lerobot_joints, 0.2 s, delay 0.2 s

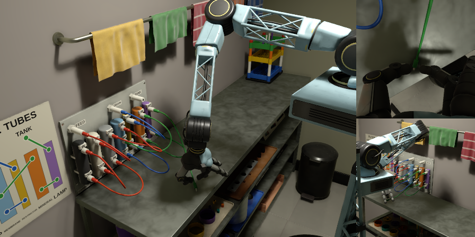R joints -9 77 49 115 -102 60 -120, 458 381 44, 20 -14 -97, -43 -90 4, 16, tips 0 -21 158, 30 124 158, 0 18 160, -30 125 157. Torso joints 746. Base. Camera -221 1161 867, 62 -64 -46, -73 -68 -4
{"j1.pos": -9.4, "j2.pos": 77.1, "j3.pos": 48.5, "j4.pos": 114.9, "j5.pos": -101.8, "j6.pos": 60.4, "j7.pos": -119.6, "grip.pos": 10, "thumb_x.pos": 0.0, "thumb_y.pos": -20.9, "thumb_z.pos": 158.3, "index_x.pos": 30.3, "index_y.pos": 123.9, "index_z.pos": 157.8, "middle_x.pos": 0.0, "middle_y.pos": 18.2, "middle_z.pos": 159.8, "ring_x.pos": -30.3, "ring_y.pos": 124.6, "ring_z.pos": 157.0, "t1.pos": 745.8, "forward.pos": 0.0, "left.pos": 0.0, "turn_left.pos": 0.0}

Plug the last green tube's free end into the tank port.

{"j1.pos": -11.4, "j2.pos": 79.7, "j3.pos": 46.3, "j4.pos": 111.9, "j5.pos": -102.9, "j6.pos": 64.2, "j7.pos": -111.6, "grip.pos": 9, "thumb_x.pos": 0.0, "thumb_y.pos": -18.9, "thumb_z.pos": 157.3, "index_x.pos": 30.3, "index_y.pos": 124.5, "index_z.pos": 157.5, "middle_x.pos": 0.0, "middle_y.pos": 17.2, "middle_z.pos": 159.7, "ring_x.pos": -30.3, "ring_y.pos": 124.6, "ring_z.pos": 157.1, "t1.pos": 744.1, "forward.pos": 0.1, "left.pos": 0.0, "turn_left.pos": 0.0}
